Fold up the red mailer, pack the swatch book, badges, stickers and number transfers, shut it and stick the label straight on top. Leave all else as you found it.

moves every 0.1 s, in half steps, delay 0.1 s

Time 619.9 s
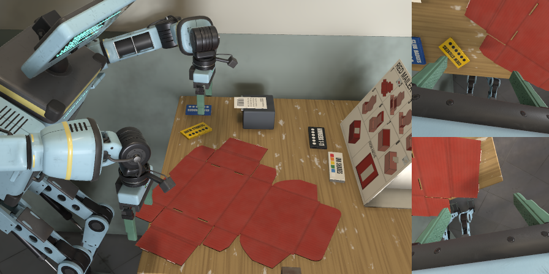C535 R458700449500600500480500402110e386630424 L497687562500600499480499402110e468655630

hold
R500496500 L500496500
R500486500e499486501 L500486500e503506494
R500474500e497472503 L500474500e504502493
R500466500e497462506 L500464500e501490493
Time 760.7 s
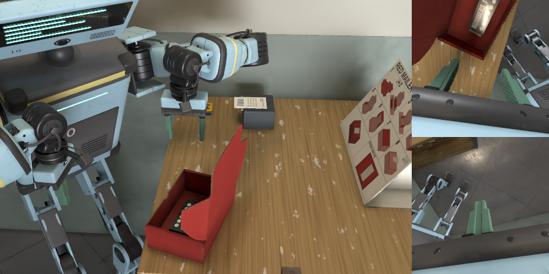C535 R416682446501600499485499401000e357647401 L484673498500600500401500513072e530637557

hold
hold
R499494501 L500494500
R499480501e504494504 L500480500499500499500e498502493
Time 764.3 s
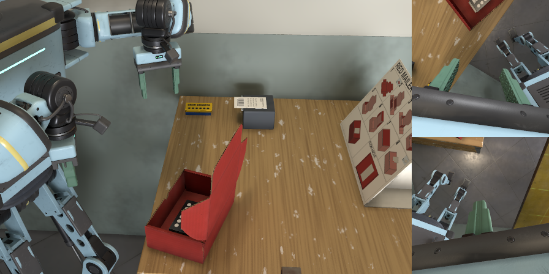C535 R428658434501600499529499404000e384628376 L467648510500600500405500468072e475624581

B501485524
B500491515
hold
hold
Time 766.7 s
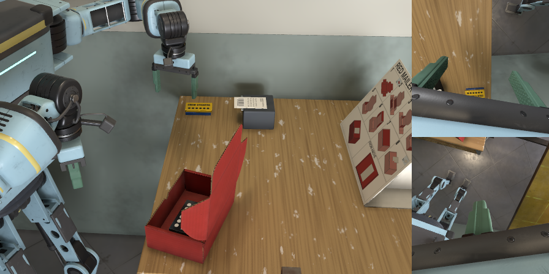C535 R430658433501600499536499407000e391628371 L476673553500600500407500538108e439626621

L517538564500534500500
L519538563500534500500
L519538563500536500500
L517538564500536500500
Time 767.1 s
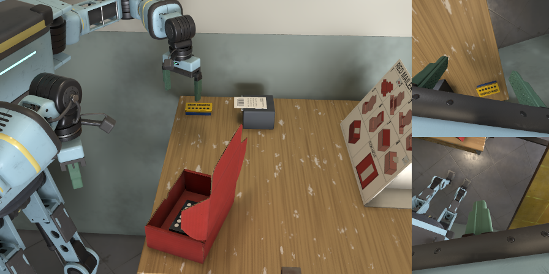C535 R430658433501600499536499407000e391628371 L480681567499600500420500561108e431626627

L517536564500534500500
L519536563500534500500
L520538564500536500500
L519538563500536500500
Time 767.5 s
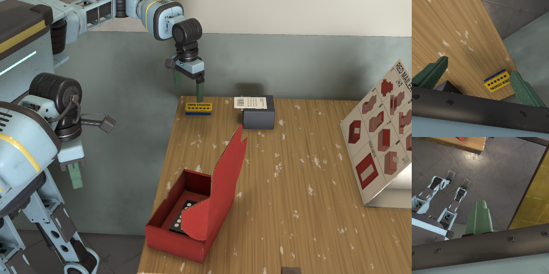C535 R430658433501600499536499407000e391628371 L484690582499600500439500580108e425625630

L519538563500534500500
L519536563500534497500
L517536564500536497500
L517538564500536500500
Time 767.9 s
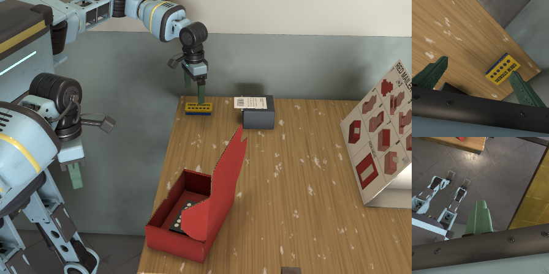C535 R431658433501600499536499407000e391628371 L488698596500600500463500593108e422625632

L519538563500534500500
L520538561500534500500
L519538563500536500500
L517534559500534500500
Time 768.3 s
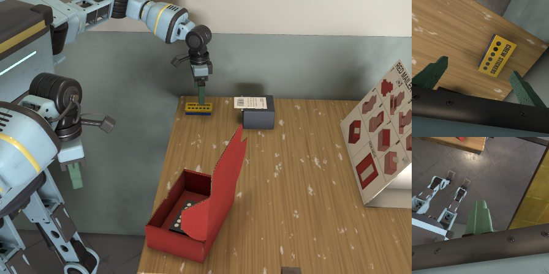C535 R430658433501600499536499407000e391628371 L492707610499600500489500599108e423626632

L510520536501520499500
L502506513501506499500
hold
hold
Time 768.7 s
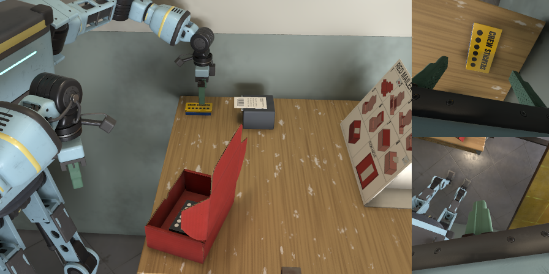C535 R431658433501600499536499407000e392628371 L495712618500600500505500600108e424628631

L486540501
L472578504500500500494
L478570504
L492542500
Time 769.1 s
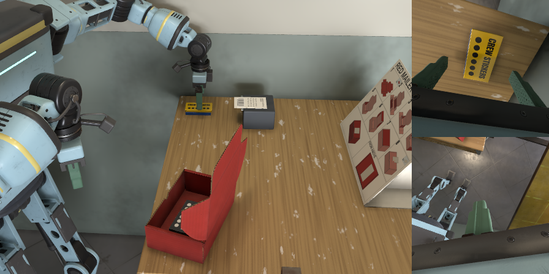C535 R430658433501600499536499407000e391628371 L491720619500600500505500600106e424629631

L499532499500500500496
L501530499
L501518499
hold
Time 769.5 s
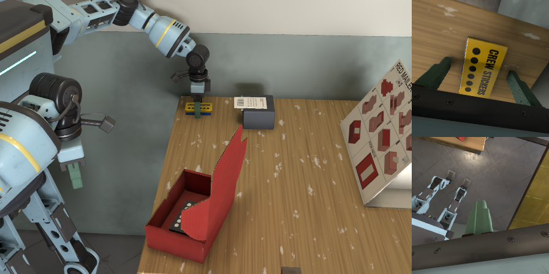C535 R430658433501600499536499407000e391628371 L491728619500600500505500600098e426632629

hold
L499502501500500500494
hold
L500502503500500500494
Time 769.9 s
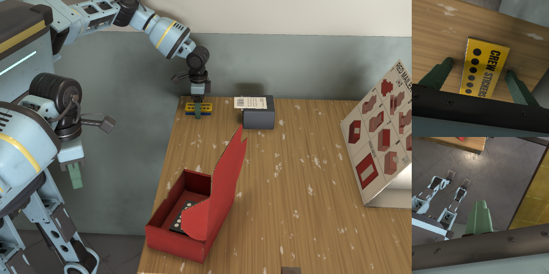C535 R430658433501600499536499407000e391628371 L491729618500600499505501600092e427632629

hold
L500500500500500500494
hold
L500500500500500500494
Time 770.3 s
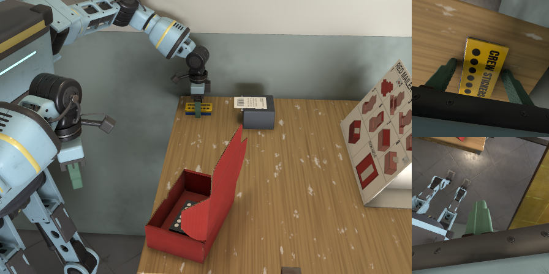C535 R430658433501600499536499407000e391628371 L491729619500600500505500600079e426632629

hold
L500500500500500500494
hold
L500500500500500500494
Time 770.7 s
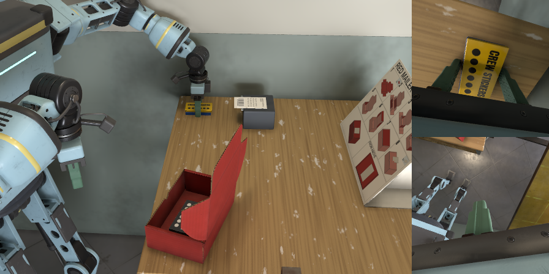C535 R430658433501600499536499407000e392628371 L490729619500600500505500600067e426632629

hold
L500500500500500500494
hold
L500502500500500500494
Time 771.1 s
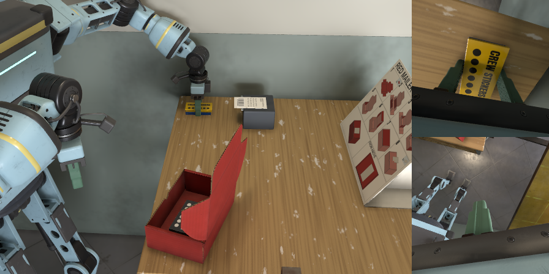C535 R430658433501600499536499407000e392628371 L490729619500600500505500600056e426632629

hold
L500502500500500500494
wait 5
L500456500
L500410497
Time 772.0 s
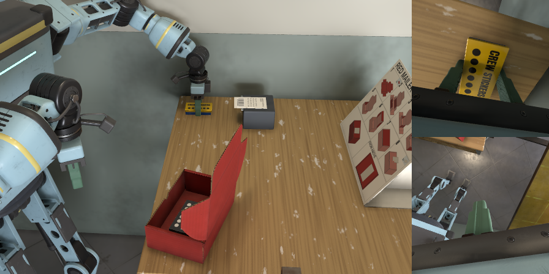C535 R430658433501600499536499407000e392628371 L490729619500600500505500600055e426632629

L499392489500496500500
L499404472500492500500
L500436441500486500500
L500466411501478501500
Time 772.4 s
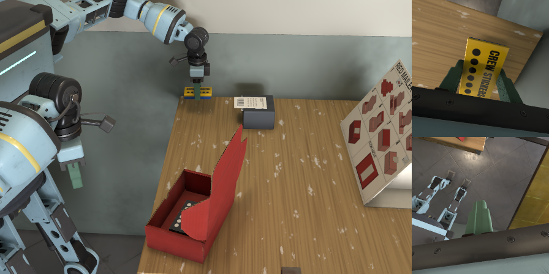C535 R430658433501600499536499407000e391628371 L490708616501600500502500600055e420625633

L499486397501476501500
L496496394500474500500
L496498394499474499500
L496498394500474500500e545514474
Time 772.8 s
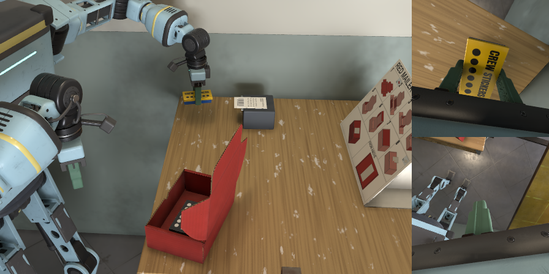C535 R431658433501600499536499407000e392628371 L490704594500600500484500599055e425627630

L496498394499474501500e549514469
L499496391499472499500
L495500393500472500500
L496498394500474500500
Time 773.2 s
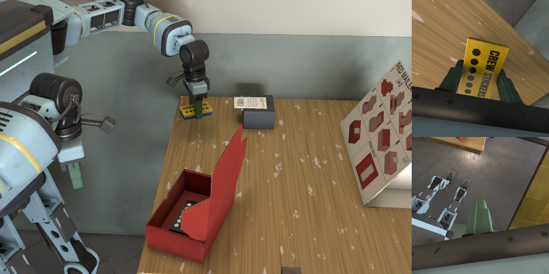C535 R431658433501600499536499407000e392629371 L489703571500600500465500594055e435631624

L499498394500474500500
L498498395500474500500
L496498394499474499500
L496498394499474499500e552516428
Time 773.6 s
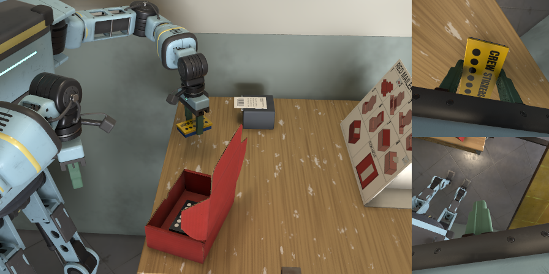C535 R431658433501600499536499407000e392628371 L488703547500600500447500585055e448636612

L496498394500474500500e551514422
L498498393500474500500e547516418
L496500394500472500500e543518414
L499496394499472499500e535514410
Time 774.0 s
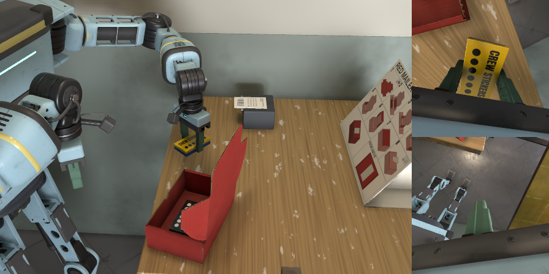C535 R430658433501600499536499407000e392629371 L487703524500600500431500572055e459640595

L496498394499474499500e529514408
L496498394500474500500e525512404
L496498394500474500500e519510401
L496498394499474499500e514508402
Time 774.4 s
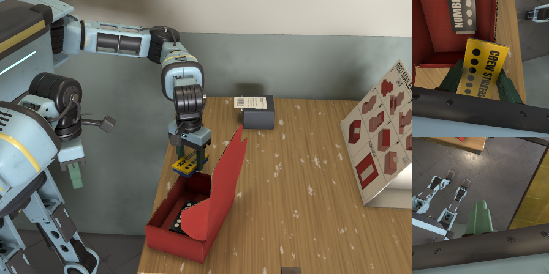C535 R430658433501600499536499407000e391628371 L487702500500600500417500556055e466643574

L496498394499474499500e508504399
L497504402499476499500
L498530439499486499500
L499564480
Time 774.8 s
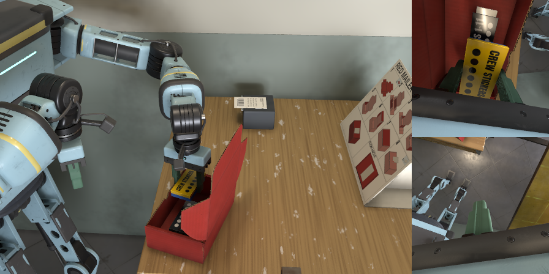C535 R431658433501600499536499407000e392628371 L486702477500600500408500539055e467645552

L500580503500500500500
L502576504
L500552500
L500528500
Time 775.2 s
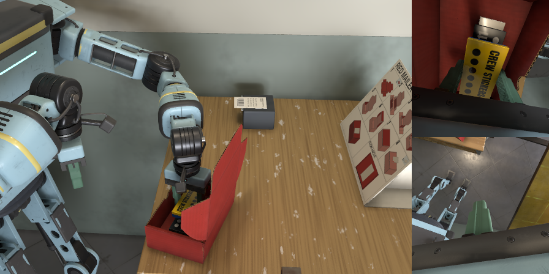C535 R431658433501600499536499407000e392628371 L486718475500600500407500537055e465652548

L499516501
L499514501
L500508500
hold
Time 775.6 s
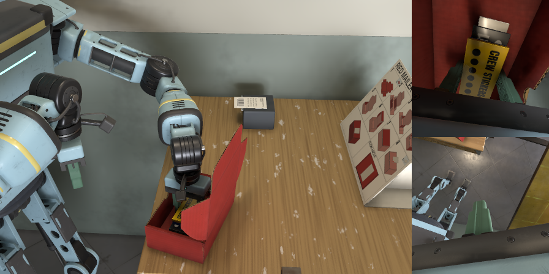C535 R430658433501600499536499407000e392628371 L486723475500600500407500537055e464655548

L500500500
hold
hold
hold
L499500501
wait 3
L500502500500500500517
